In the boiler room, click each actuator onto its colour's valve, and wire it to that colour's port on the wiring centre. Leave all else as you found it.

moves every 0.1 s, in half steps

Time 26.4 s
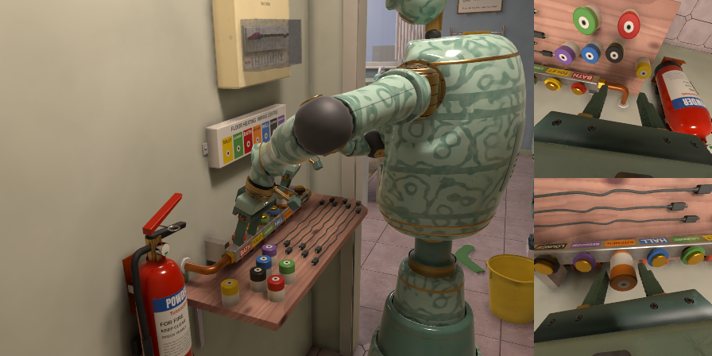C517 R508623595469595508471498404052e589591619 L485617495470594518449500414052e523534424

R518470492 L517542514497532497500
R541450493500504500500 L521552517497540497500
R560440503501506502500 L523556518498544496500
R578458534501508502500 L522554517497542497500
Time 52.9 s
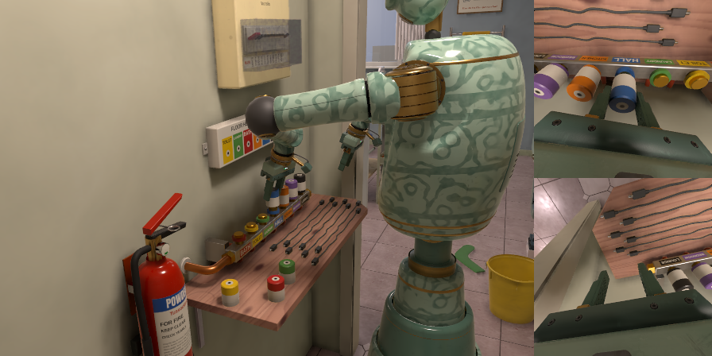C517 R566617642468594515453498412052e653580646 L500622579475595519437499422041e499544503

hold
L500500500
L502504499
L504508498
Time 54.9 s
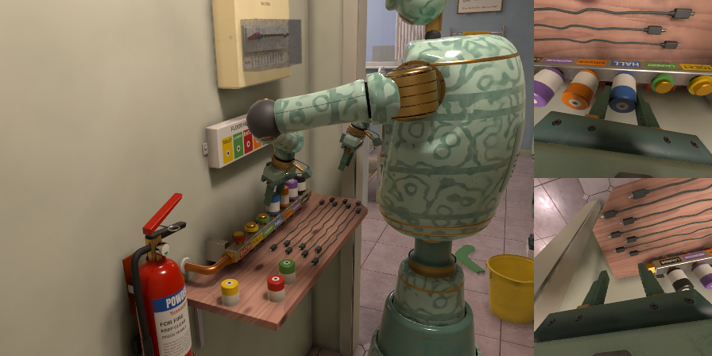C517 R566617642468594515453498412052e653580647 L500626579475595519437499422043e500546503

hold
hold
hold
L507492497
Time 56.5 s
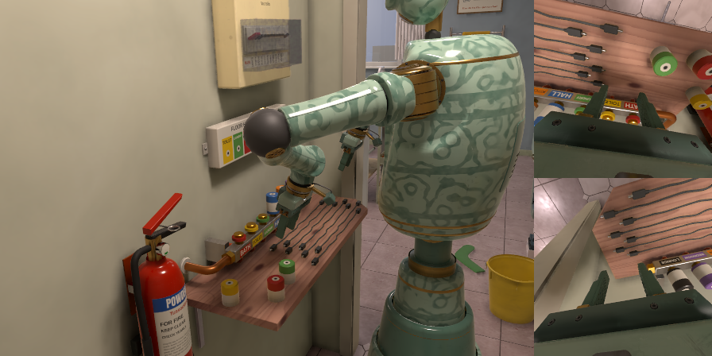C517 R566617642468594515453498412052e653580646 L509629525473595515450500414052e501544459

L500532393497492499500
L500528413500492500500
L502520438
L500512465
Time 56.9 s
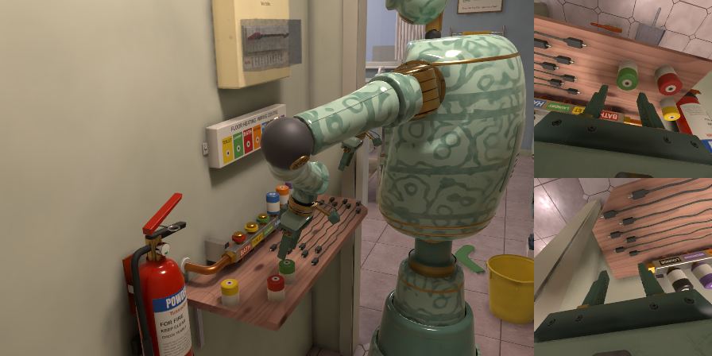C517 R566617642468593515453498412052e653580646 L510635509473595514453500412052e509545442

L500504485
hold
hold
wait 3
L501500502
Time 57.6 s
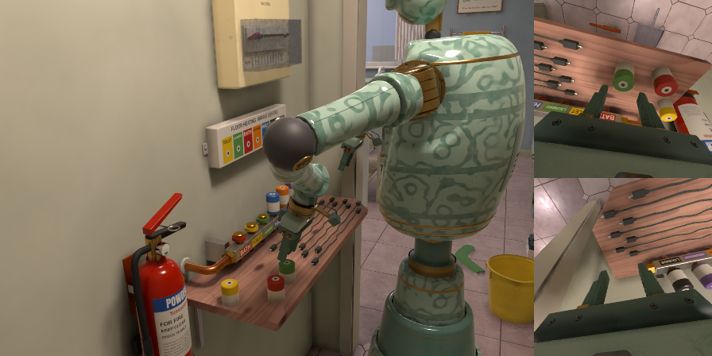C517 R566617642468594516453498412052e653580646 L509635508473595514453500412052e510545440

hold
hold
hold
L499512503
L497526503
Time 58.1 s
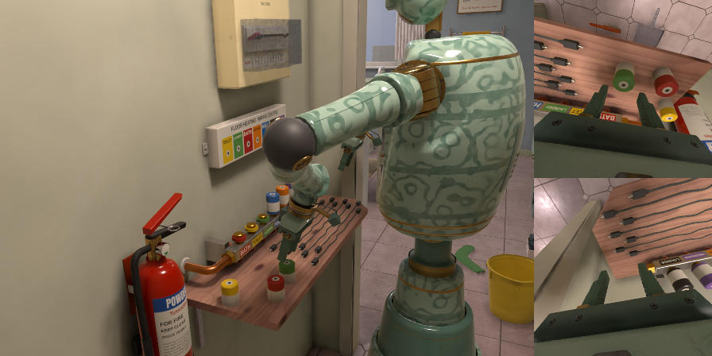C517 R566617642468594516453498412052e653580646 L509636508473595514453500412052e510545441

L495542504
L496552502500498500500e491522525
L498548501
L500534500
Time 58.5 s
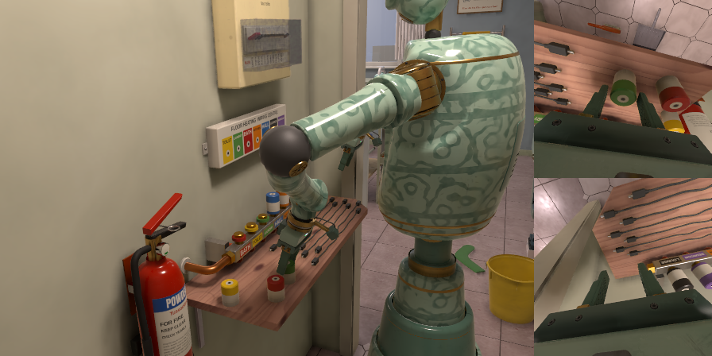C517 R566617642468594516453498412052e653580646 L509644509473595514454500411052e508550446

L502518499
hold
hold
L500498500500500500460
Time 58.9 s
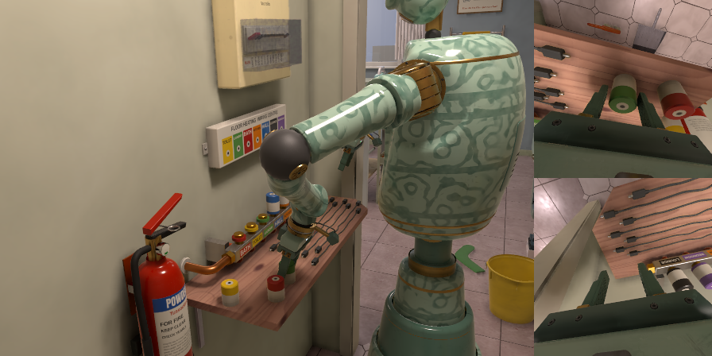C517 R566617642468594515453498412052e653580646 L509648509473595514454500411052e508551446

L500500500500500500460
L500500500500500500460
hold
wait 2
L500482500
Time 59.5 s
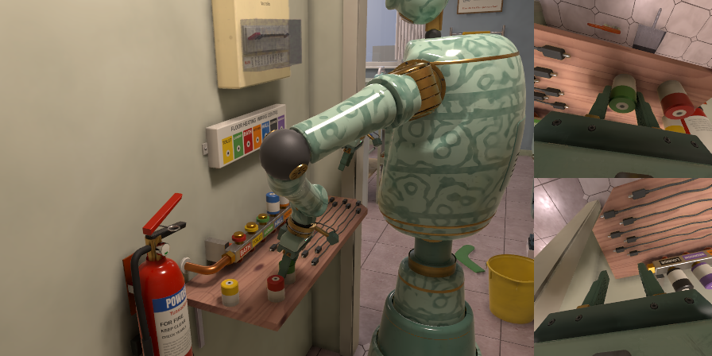C517 R566617642468594516453498412052e653580646 L509648509473595514454500411040e508551446

L499462503
L496438515
L489424535500502500500
L480428570500504500500e469468548
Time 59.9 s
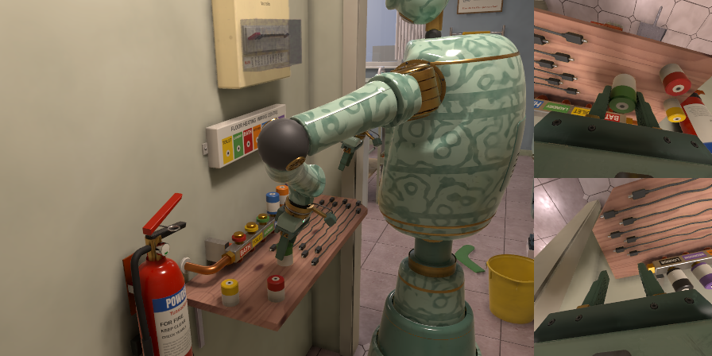C517 R566617642468593516453498412052e653580646 L508636512473595514453500412040e507546445

L471444600500506500500e456474584
L465456615e456480604
L466458619501504502500e464480605
L467458616501506502500
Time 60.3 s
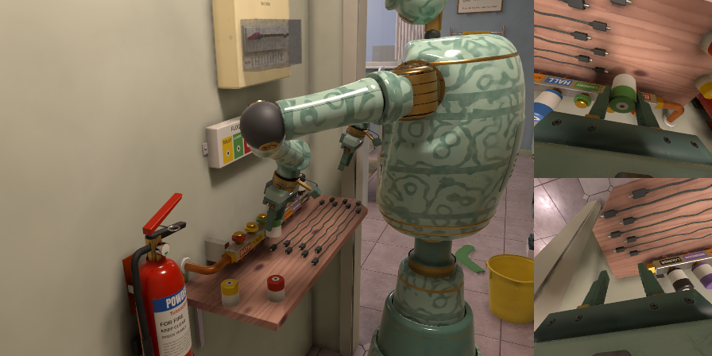C517 R565617642468594516453499412052e653580646 L501627534473595515451499413040e499541464

L468458614501506502500
L469470609500504500500
L473484599500504500500
L480498574
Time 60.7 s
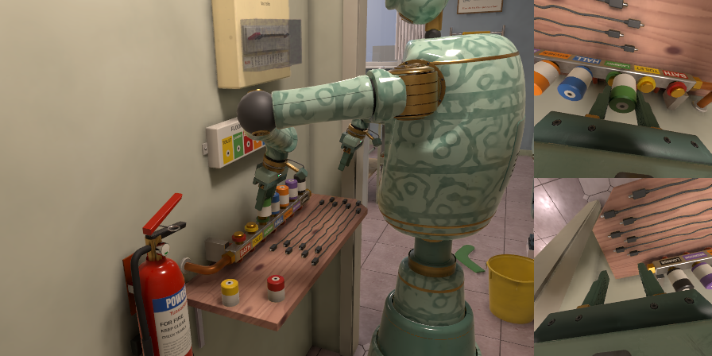C517 R566617642468594516453498412052e653580646 L493620559473595515447499415040e496538484

L487508545
L493508520
hold
hold
hold
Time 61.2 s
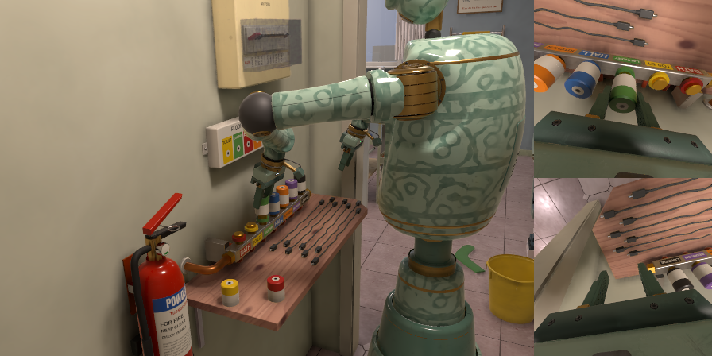C517 R566617642468594515453498412052e653580646 L492622563473595516447499415040e497540490

hold
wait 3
L501504497
L501508497
L500512500
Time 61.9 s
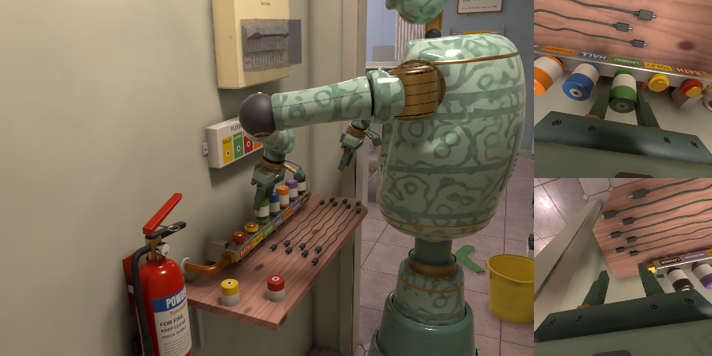C517 R566617642468594515453498412052e653580646 L492623563473595515447499415040e497541490

L500514500
L502518499
L502520499
L499524498
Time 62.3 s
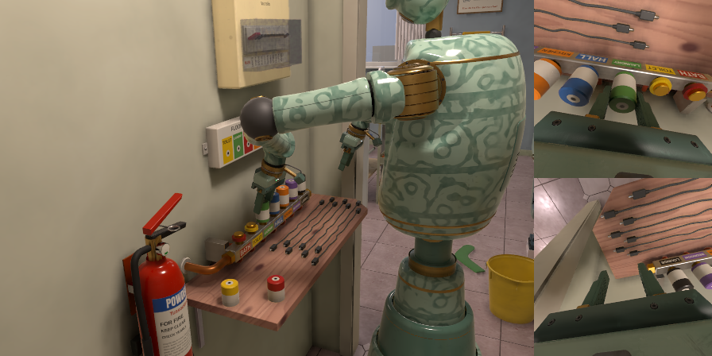C517 R566617642468593516453498412052e653580646 L492626563473595516447499415040e497543490

L499528498
L499536498
L499536498
L498528496
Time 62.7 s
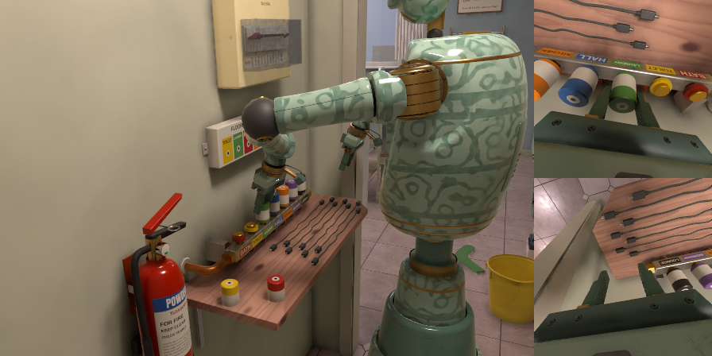C517 R566617642468593516453498412052e653580646 L492626563472595516447499415040e497543490

L498518496
L498508496
L499500498
L499498498
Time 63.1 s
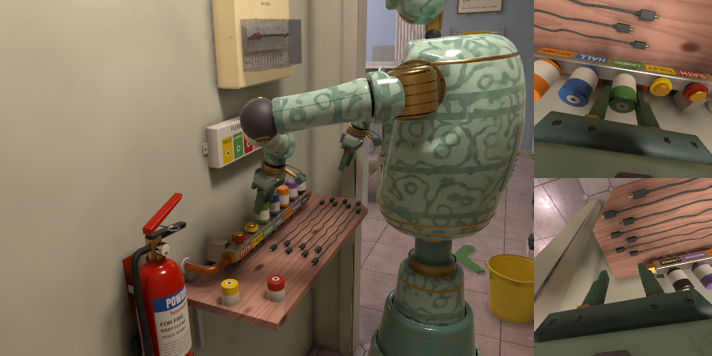C517 R566617642468594516453498412052e653580646 L492626563473595516447499415040e497543490

hold
hold
L499498498499498498511
hold
hold
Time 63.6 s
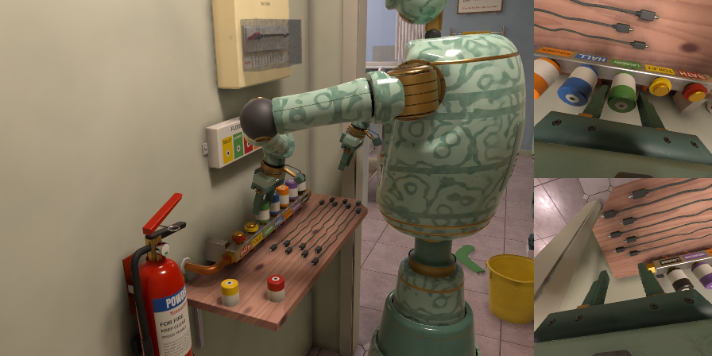C517 R565617642468594516453498412052e653580646 L492626563473595516448499415051e497543490

hold
L504496498
L511484495
L520468485e495474489
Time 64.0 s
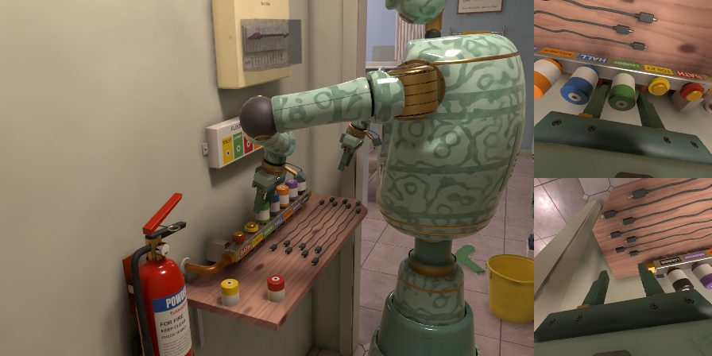C517 R565617642468594515453498412052e653580646 L493624562473595516448499415051e497542489

L526454460501500502500e493462464
L525450432
L501476402
L473512381499498498500
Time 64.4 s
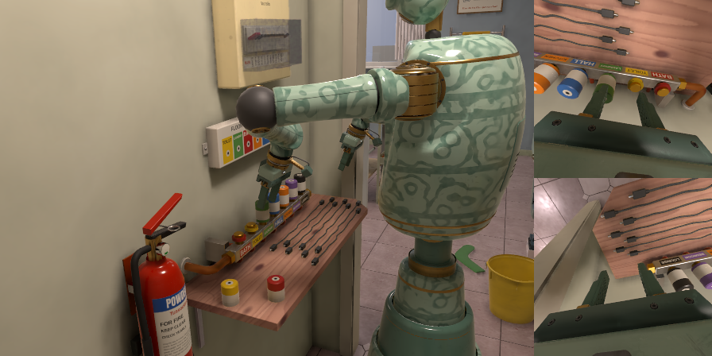C517 R566617642468593515453498412052e653580646 L496617547472595516448499415051e496535477

L458534372499496498500
L454538374
L456538373498496501500e539504389
L456536373498496501500
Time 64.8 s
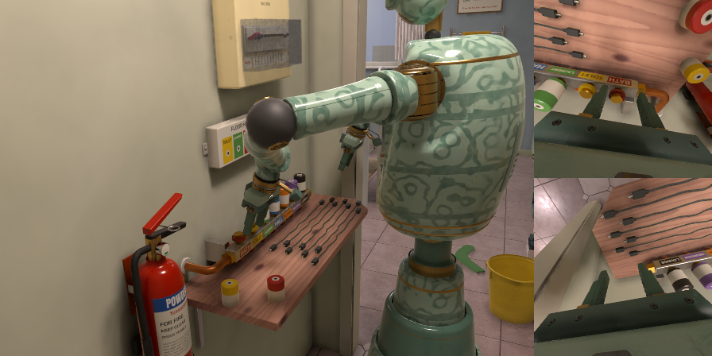C517 R566617642468594515453498412052e653580646 L487625521473595515450500413051e503538452

L454534374498496501500
L454536374499496498500
L457534379499496498500
L462530392500496500500
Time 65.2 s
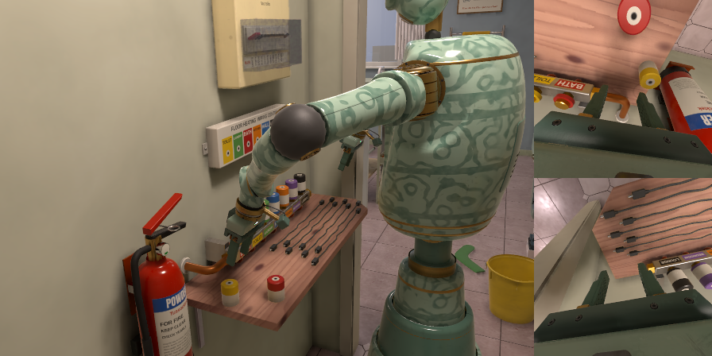C517 R566617642468594515453498412052e653580646 L478632495473595514452500412051e514538434

L471524417
L481516445498498501500
L491506473
hold
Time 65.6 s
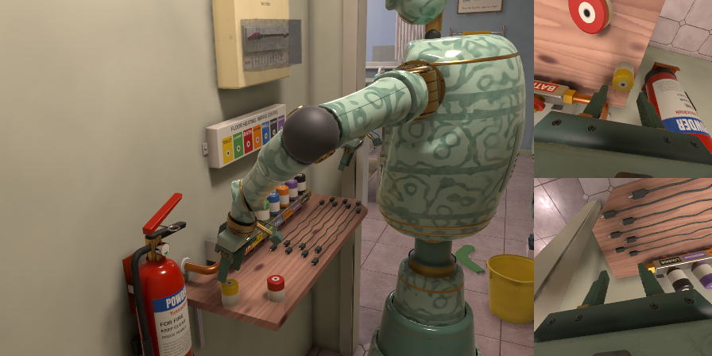C517 R566617642468594516453498412052e653580646 L474635485473595514453499412051e518539429

hold
hold
L500500500
L500502500
L499512503
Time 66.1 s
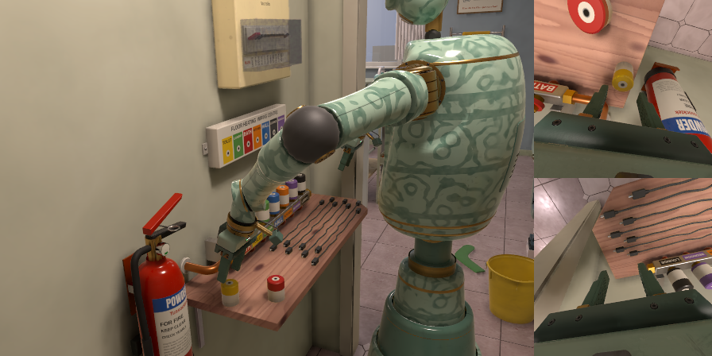C517 R566617642468594516453498412052e653580646 L474635485473595514453499412051e518539429

L497526503e484504518
L497544503
L494552502
L500548500
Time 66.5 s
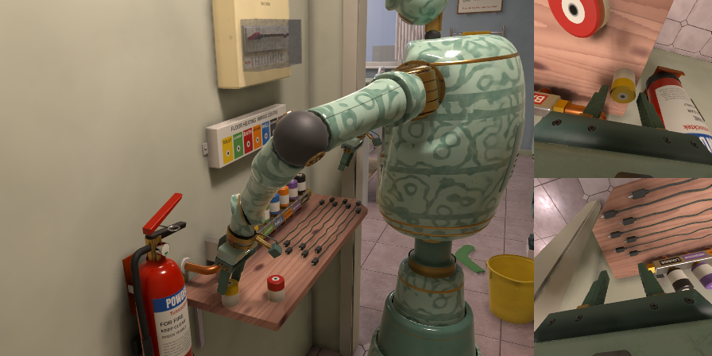C517 R566617642468594515453498412052e653580646 L473644486473595513453499412051e515541433

L500536500
L502520499
hold
L500498500
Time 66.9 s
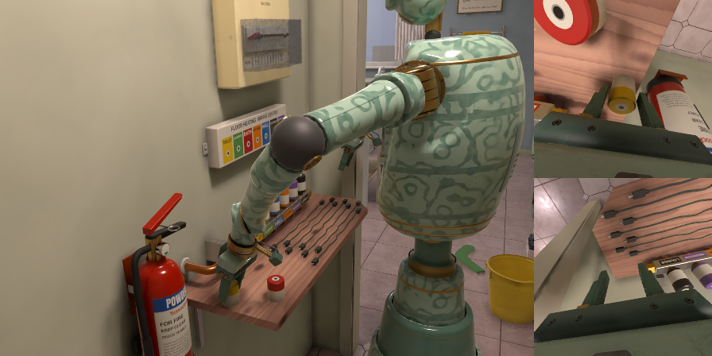C517 R566617642468594516453498412052e653580647 L474648486473595513453499412051e513544435

L500498500502500499460
L500498500502500499460
L500500500500500500460
L500500500500500500490
L500500500500500500490
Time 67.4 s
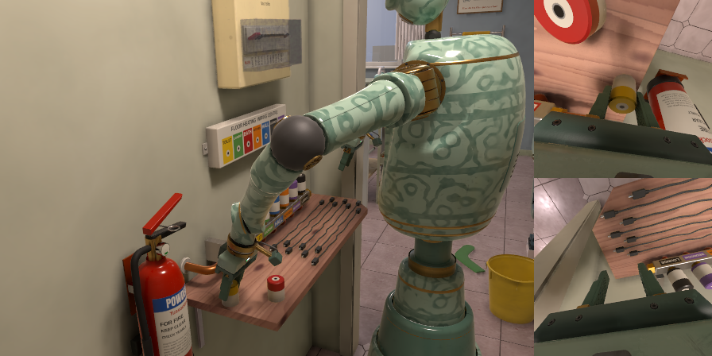C517 R566617642468594516453498412052e653580646 L474648486473595514453500412040e513543435

L500500500500500500490
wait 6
L501500502
hold
hold
hold
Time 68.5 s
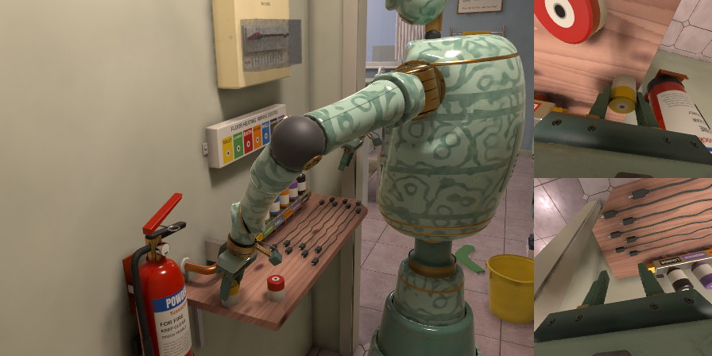C517 R566617642468594516453498412052e653580646 L474648486473595514453500412040e513543435

L500480500
L502458504
L504428520
L507412543
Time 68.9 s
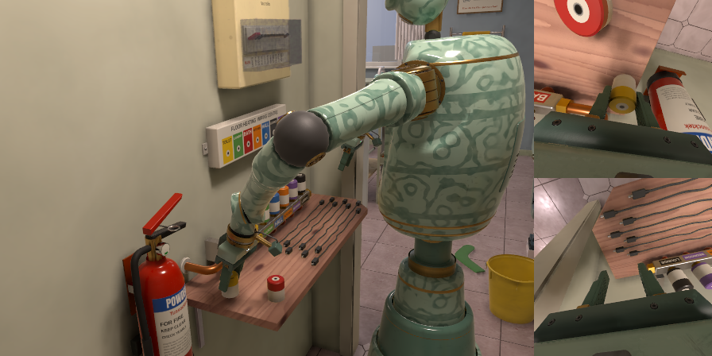C517 R566617642468594516453498412052e653580647 L474640488473595514453500412040e515540432

L514412577
L517426606e463478544
L520440622e448482570
L522452628499500503500e444486587
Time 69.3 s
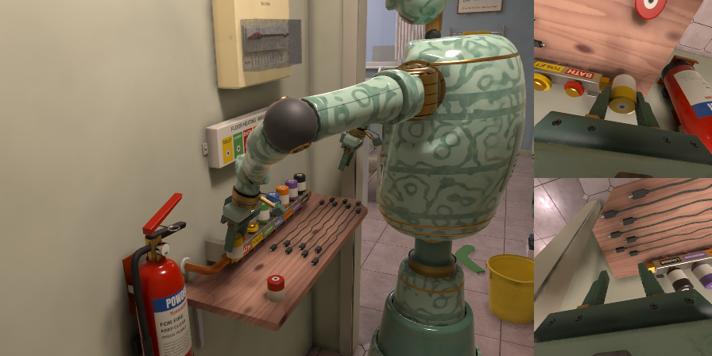C517 R566617642468594516453499412052e653580646 L477624507473595514453500411040e509536440

L526466630e445494604
L526478632500500500500e450498615
L524492627e459500613
L523502614
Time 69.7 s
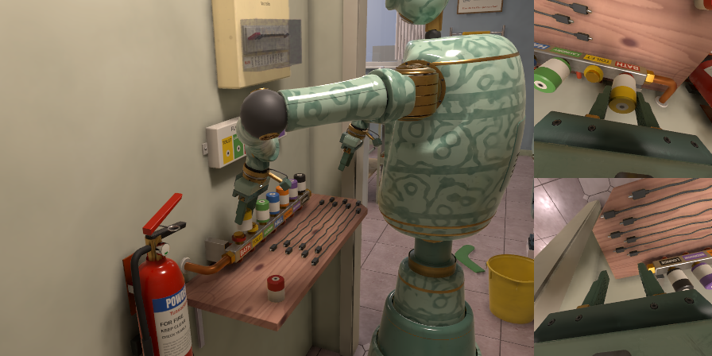C517 R566617642468594516453499412052e653580646 L482620534472595513454498411040e499535463

L517510586
L513512555
L507508525
hold
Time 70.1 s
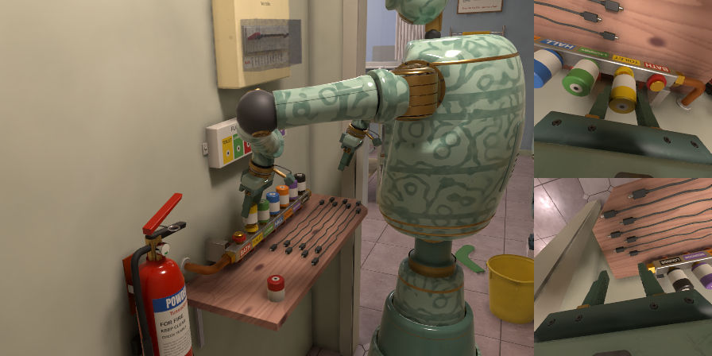C517 R566617642468594516453498412052e653580646 L484622547472595513454499411040e496537476

L502500499502500499500
hold
hold
L500504500
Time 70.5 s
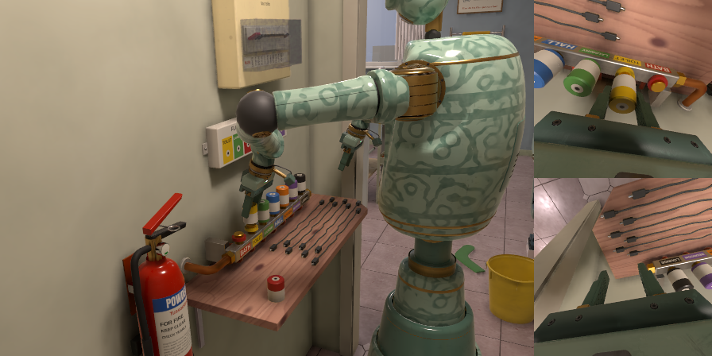C517 R566617642468594516453498412052e653580646 L484622548472595514454499411040e497537475

L502508499
L502512499
L499516498
L500518500
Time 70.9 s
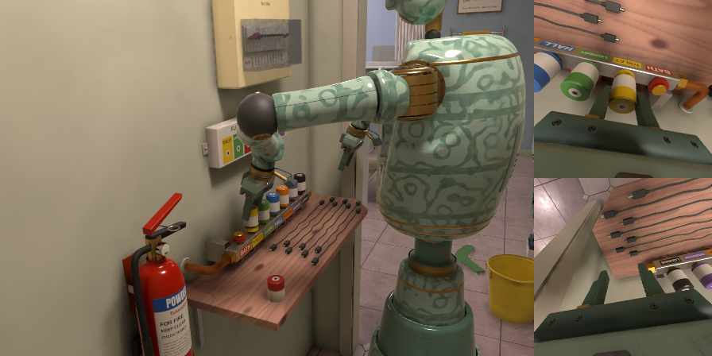C517 R566617642468594515453498412052e653580646 L484624547472595514453499411040e497539476

L500518500
L500522500
L499528498
L499534498
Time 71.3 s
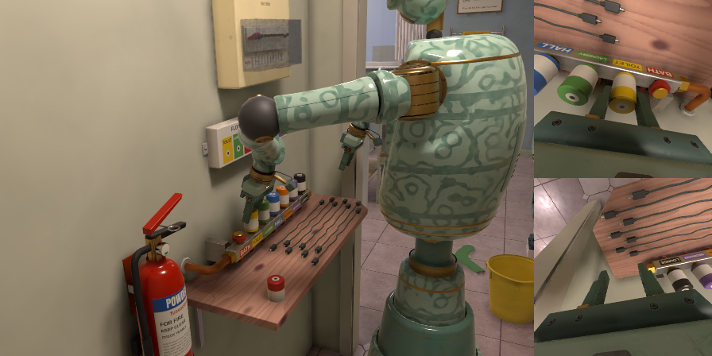C517 R566617642468593516453498412052e653580646 L485626548472595514454499411040e497540476

L499536498
L499528498
L499516498
L499508498
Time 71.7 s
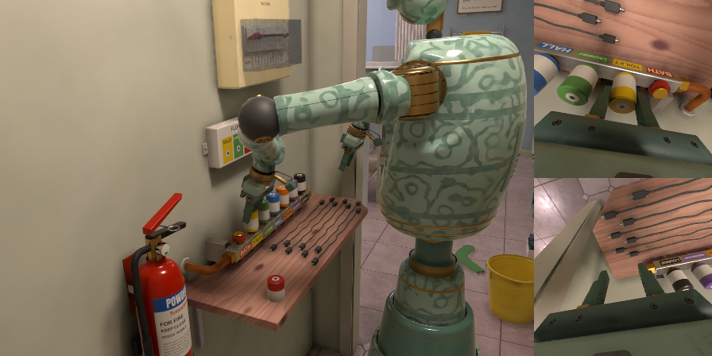C517 R566617642468593515453498412052e653581646 L485626548472595514454499411040e497540476

L499500498
L499498498
hold
hold
L500498500500500500511
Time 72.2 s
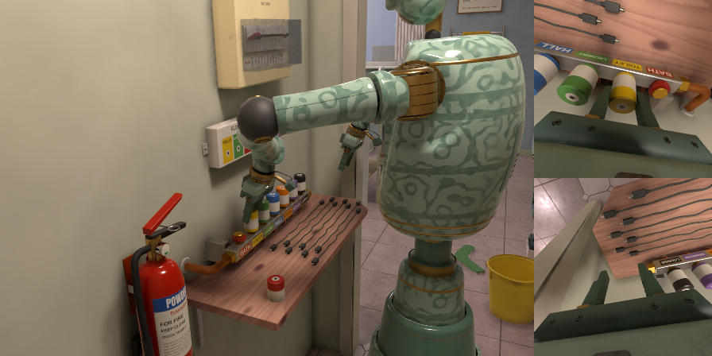C517 R566617642468594516453498412052e653580646 L485626548472595514454499411040e497540476

hold
hold
hold
L506492498
L514478492
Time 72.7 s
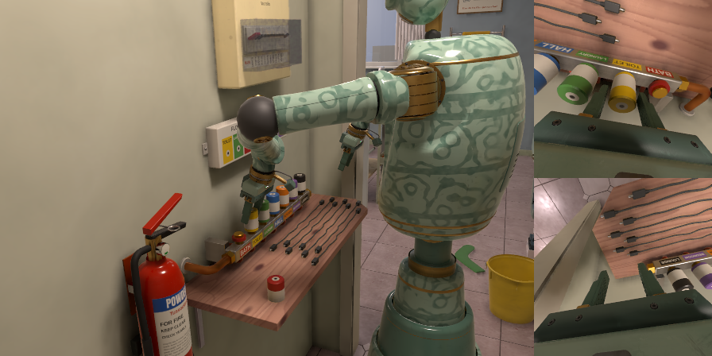C517 R566617642468594516453498412052e653580646 L485625547472595514454499411051e497540476

L525462478
L542448460e503462462
L545462433
L539498403
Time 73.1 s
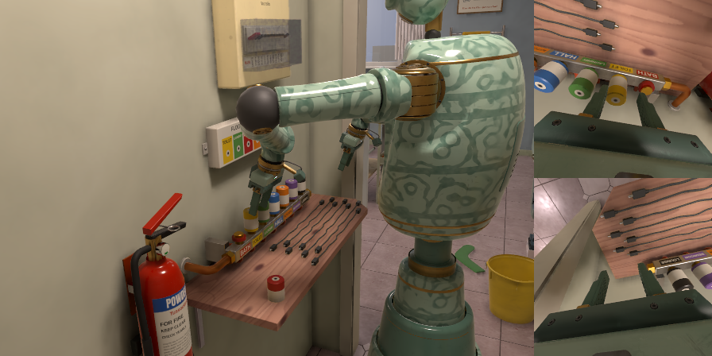C517 R566617642468594515453498412052e653580646 L492617540472595514454500411051e498534467

L528532383
L521544378
L522546379
L523546381
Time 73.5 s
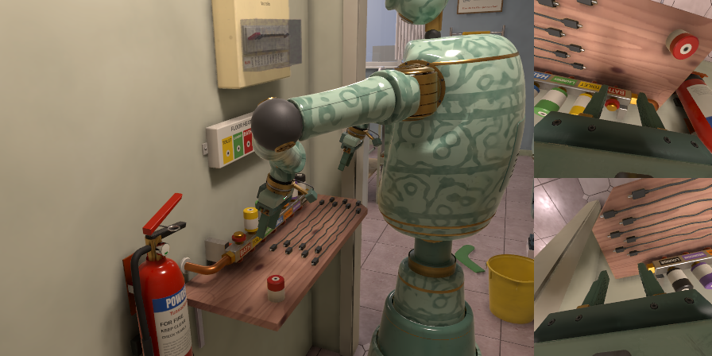C517 R565617642468594515453498412052e653580646 L497623518473595514454500411051e507538444

L520546385
L517542393
L514534411
L512524436
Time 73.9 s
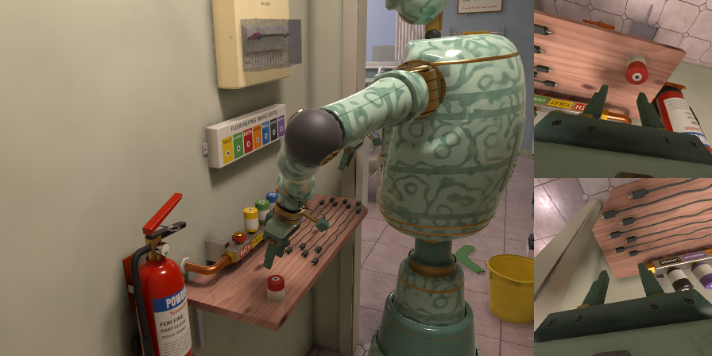C517 R566617642468594515453498412052e653580646 L501633493473595514453500411051e520539427

L508514464
L503506486
hold
hold
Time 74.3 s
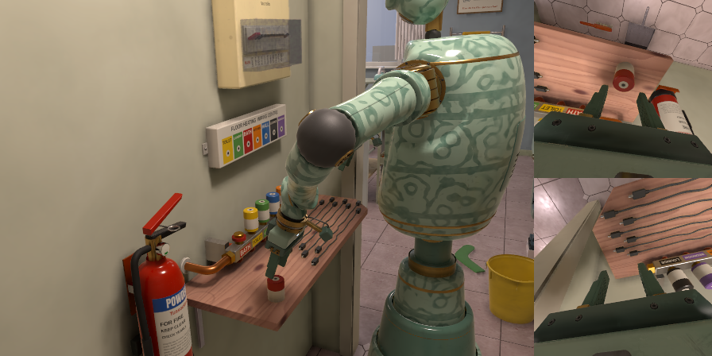C517 R566617642468594516453498412052e653580646 L502635489473595514454500411051e524539424

hold
L498512501
L496526502
L497542503e486524517
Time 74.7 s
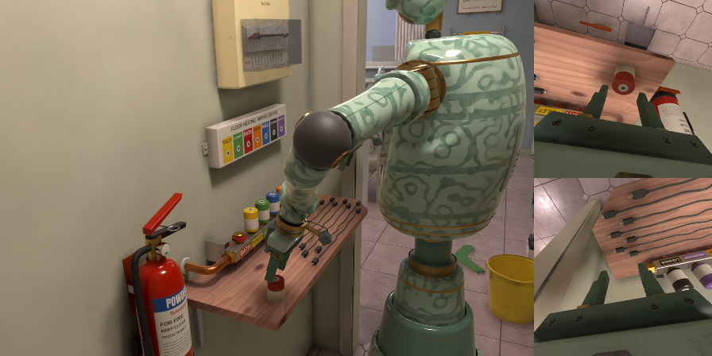C517 R566617642468594516453498412052e653580646 L502639489473595514454500411051e522540425

L497552503
L499548503
L500534500
L502518499
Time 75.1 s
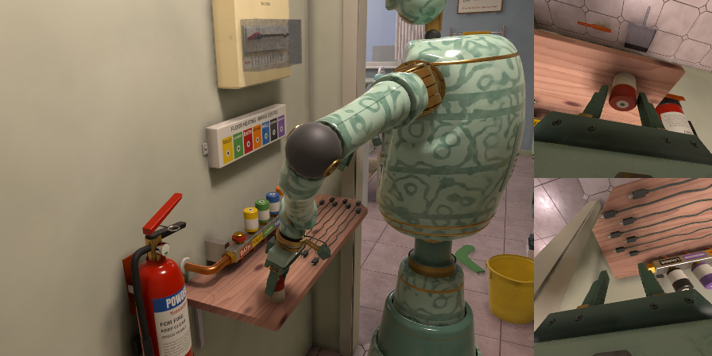C517 R566617642468594516453498412052e653580646 L501647489473595514454500411051e519545429

hold
hold
L500498500499500498460
L500498500499500498460
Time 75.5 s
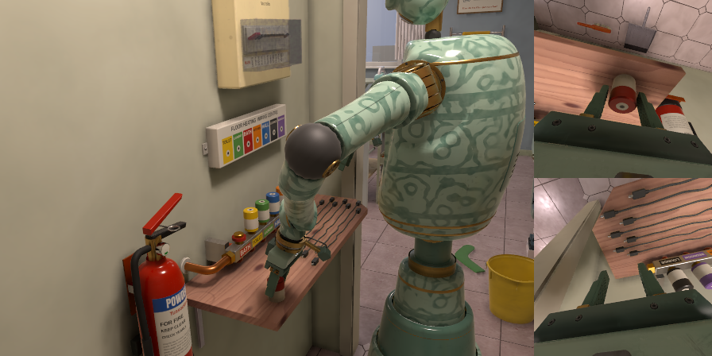C517 R566617642468594516453498412052e653580646 L501648489473595514454500411049e519546429

L500500500500500500460
L500500500500500500490
L500500500500500500490
L500500500500500500490
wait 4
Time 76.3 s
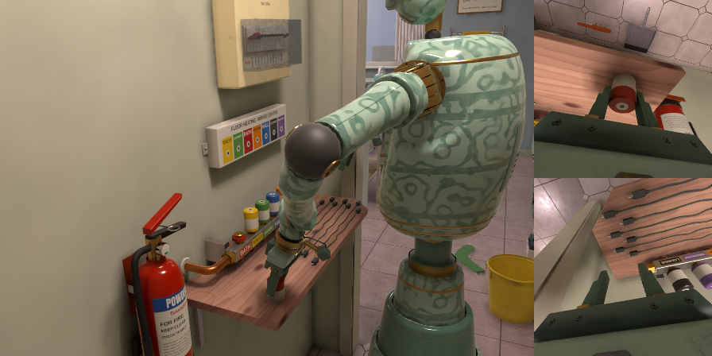C517 R566617642468594516453498412052e653580646 L501648489473595514454500411041e519546429

L500480500
L499458503
L489432520
L475416543
